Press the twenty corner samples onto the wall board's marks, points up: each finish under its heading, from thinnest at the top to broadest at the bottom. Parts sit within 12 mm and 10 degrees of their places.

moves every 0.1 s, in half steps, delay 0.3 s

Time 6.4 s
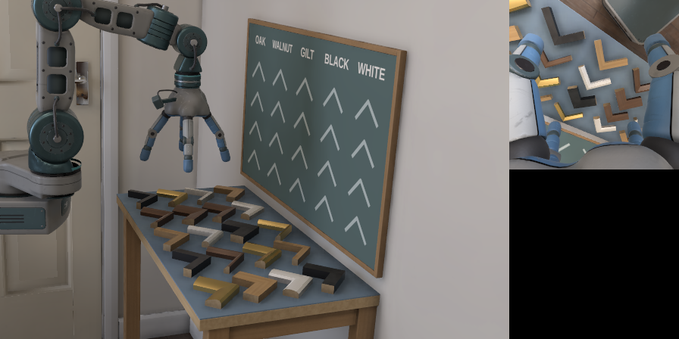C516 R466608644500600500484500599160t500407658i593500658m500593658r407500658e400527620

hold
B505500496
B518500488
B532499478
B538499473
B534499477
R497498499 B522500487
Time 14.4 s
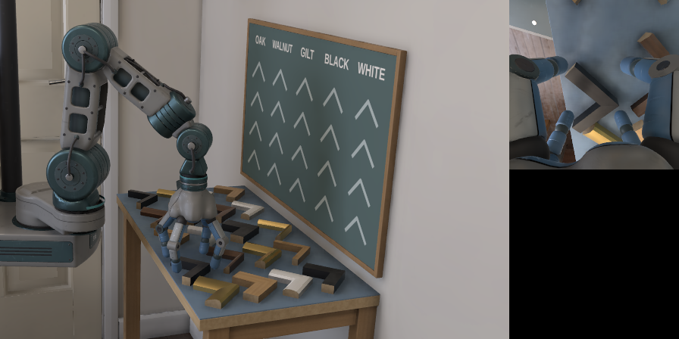C516 R473658612500600500591500459098t500441657i559500658m500559658r441500658e419546616

hold
Rt500506500i494500500m500494500r506500500
Rt500512500i488500500m500488500r512500500
R500500500501500502500t500512500i488500500m500488500r512500500
Rt500501500i498500500m500498500r502500500
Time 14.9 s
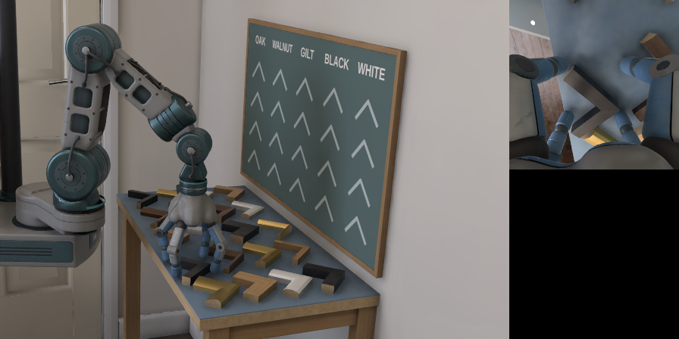C516 R473660612500600500591500459098t500442657i559500658m500558658r442500658e420547616

Rt500503499i496500499m500492499r504500499
Rt500507498i491500498m500486497r509500498
R500498500t500510498i488500497m500483497r512500497
R500486500t500513498i487500497m500480496r513500497
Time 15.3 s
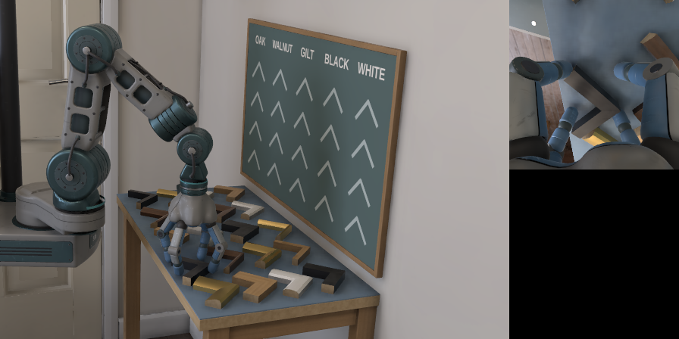C516 R473660612499600500591501459087t500448658i549500658m500554658r451500658e420547616

R503472501501500497500t500514498
R520460511507500484500
R541454522512500471500
R555450530514500464500
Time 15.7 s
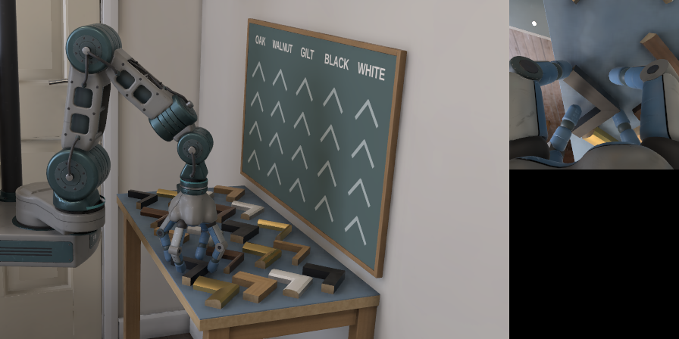C516 R473659612499600500591501459085t500448657i538500655m500552657r462500655e419547616

R558450533513500462500
R559452534515500462500
R560454536515500462500
R560454536516500464500
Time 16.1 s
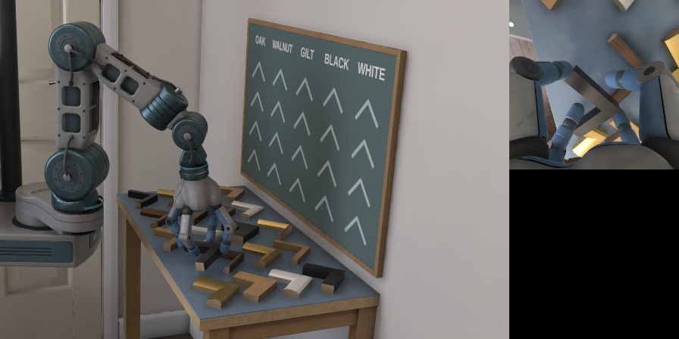C516 R483649617519598508590486458084t500449657i534500654m500552657r466500654e408546616

R561454538516498464500
R560454536515498462500
R559452534515500462500
R557450535515500462500
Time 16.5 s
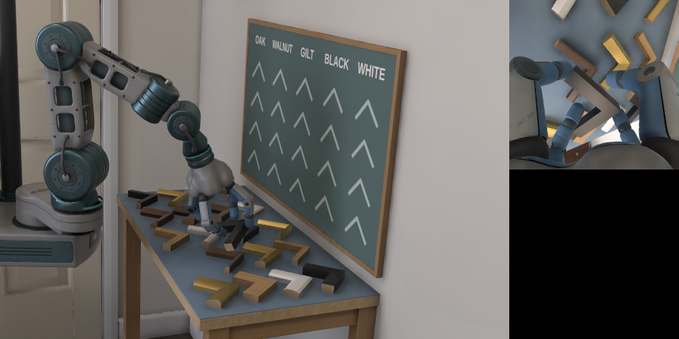C516 R496638625544588517583467456084t500449657i534500654m500552657r466500654e404546617

R557448535515500462500
R555448534515500462500e510500494
R554446532515500462500e516498485
R552444533514500460500e520498481
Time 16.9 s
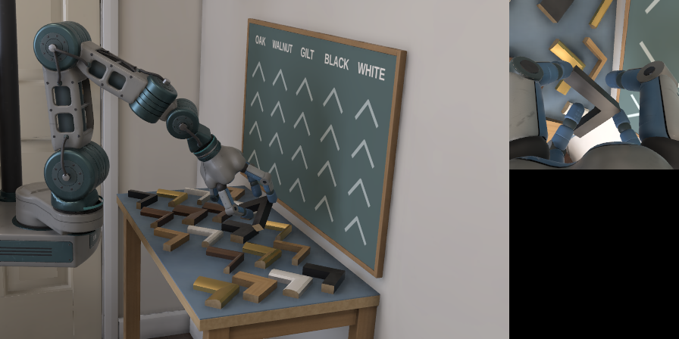C516 R509628632566571526572451452084t500449657i534500654m500552657r466500654e404546617

R550444534514500460500e527500487
R548444533515498462500e533502495
R547444531515498462500
R546444529515500462500
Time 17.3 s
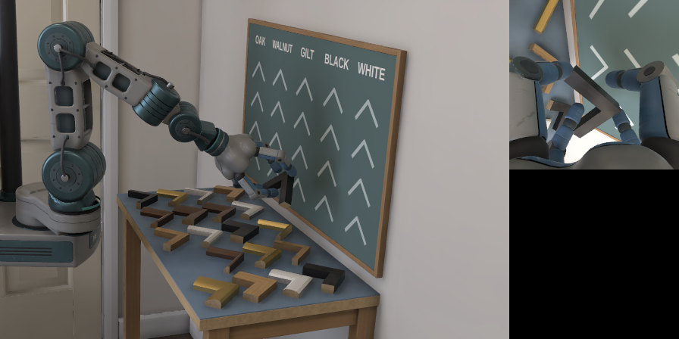C516 R519617638580551531559439447084t500449657i534500654m500552657r466500654e407546615

R544444528515500462500
R541446527515500462500
R538452524514500464500
R524472516510500477500
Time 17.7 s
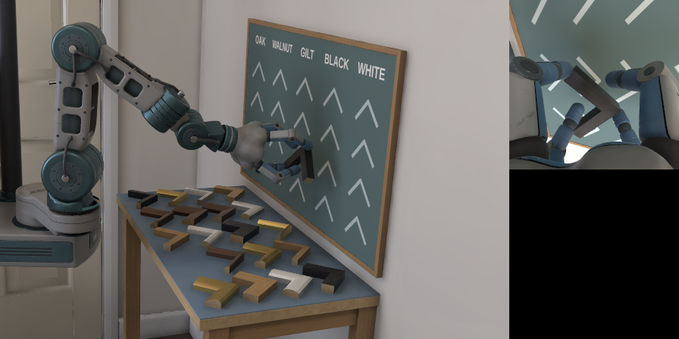C516 R531603646591521536540431440084t500449657i534500654m500552657r466500654e417547615

hold
R500498500
hold
hold
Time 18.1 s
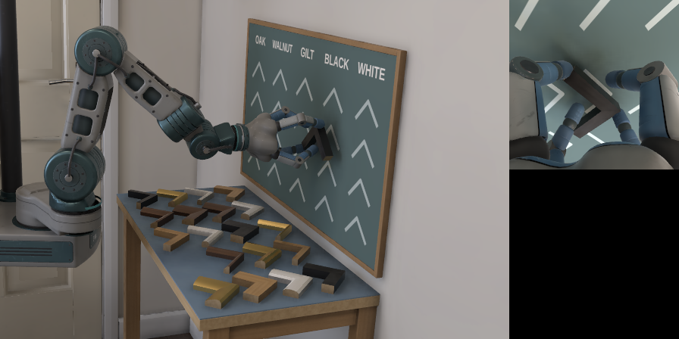C516 R537595650593500536526430434084t500449657i534500654m500552657r466500654e424548616

hold
R514500507499500498500
R528500515497502499500
R530500516
R522498511
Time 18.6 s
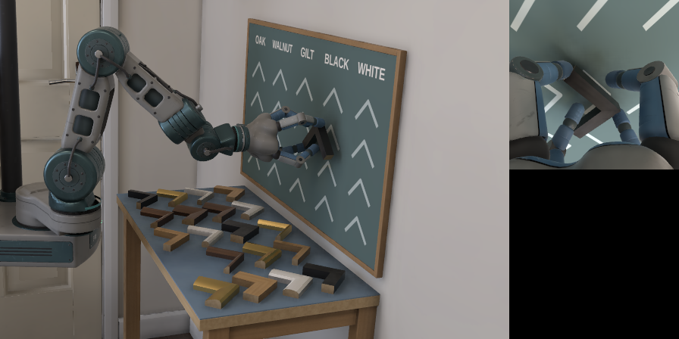C516 R537594650593499536525430434084t500449657i534500654m500552657r466500654e425548616

R512500502
hold
hold
R506500500t500506499m500490499
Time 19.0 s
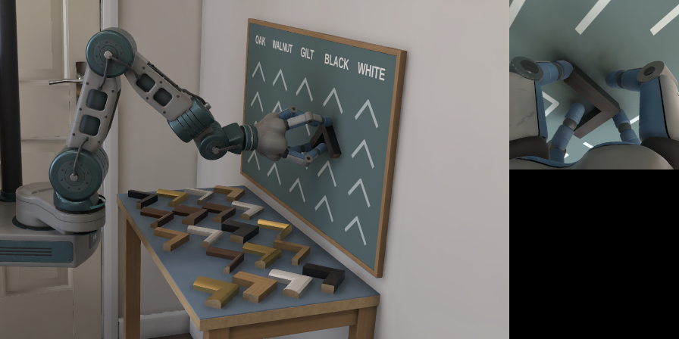C516 R542594652593499536525429434084t500449657i534500654m500552657r466500654e429548618

R504500499t500501500m500499500
Rt500498500i502500500m500502500r498500500
R499500498t500496500i505500500m500504500r495500500
R482500492t500490500i518500502m500510500r482500502
R463504483499500503500t500489500i521500503r479500503
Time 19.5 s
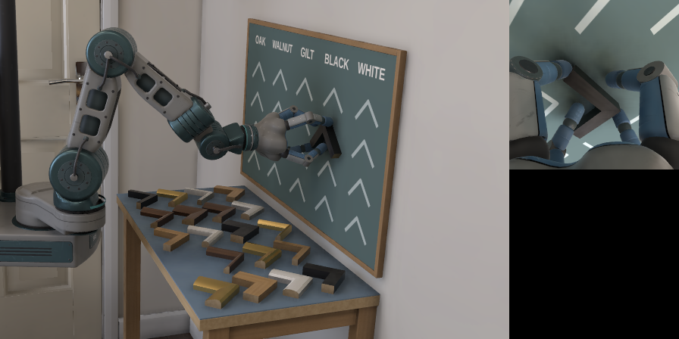C516 R542594652593499536524429434087t500447657i534500654m500554658r466500654e429548618

R456520470495500515500t500496500i518500503m500504500r482500503
R461538462490498528500t500502500i511500501m500499500r489500501
R475550458486498536500m500497500
R488554460485500538500i503500500r497500500
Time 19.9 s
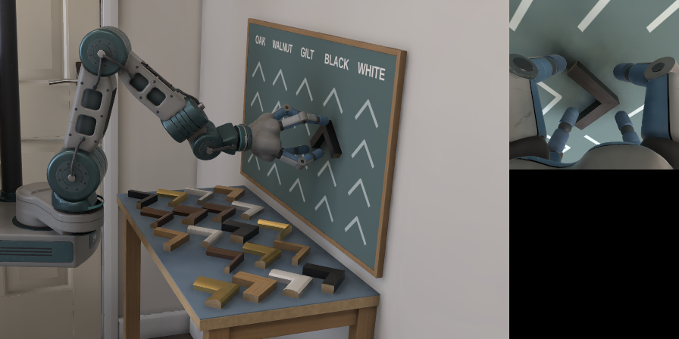C516 R536596649593503535527429435105t500437657i553500657m500562658r447500657e423547616

R499556460485500538500
R503554460485498538500
R504554457485500538500
R506554461485500538500
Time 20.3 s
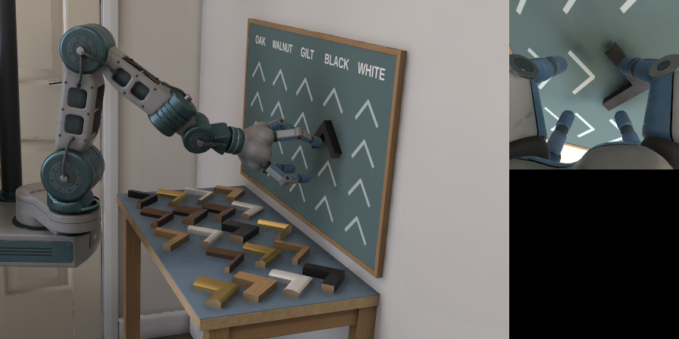C516 R533608641589531534546432442099t500441657i558500657m500559658r442500657e417547614

R504554462485500538500
R505552459485500538500
R503550460485500538500
R503550460485500538500
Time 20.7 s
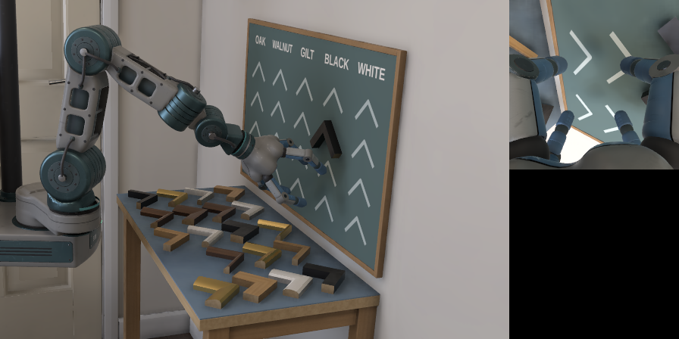C516 R533620632576557530564442449099t500441657i558500657m500559658r442500657e422547613

R501550459485500538500
R500548457485500538500
R498544458485500538500
R498542458485500538500
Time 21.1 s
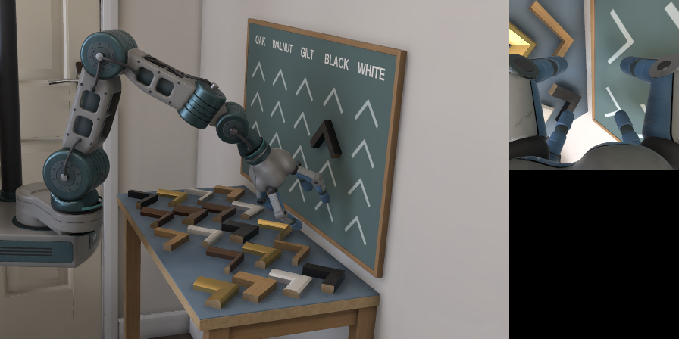C516 R533631623558578524578456455099t500441657i558500657m500559658r442500657e431550612

R495542457485500538500
R495542457484500536500
R494542457484500536500
R492542460484500536500
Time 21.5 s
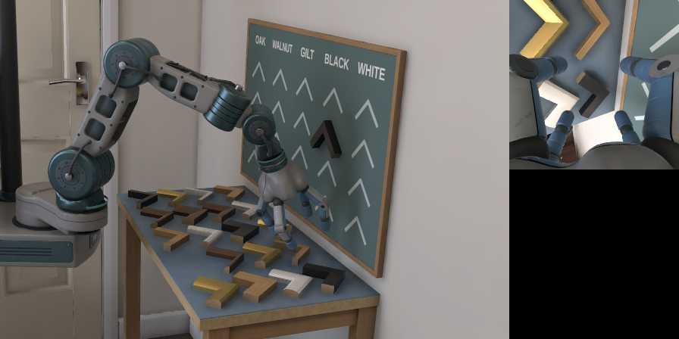C516 R532640615537592516587473458099t500441657i558500657m500559658r442500657e440553612

R492544464485500538500
R489544468486500536500
R493528481489500522500
R497510493495500509500
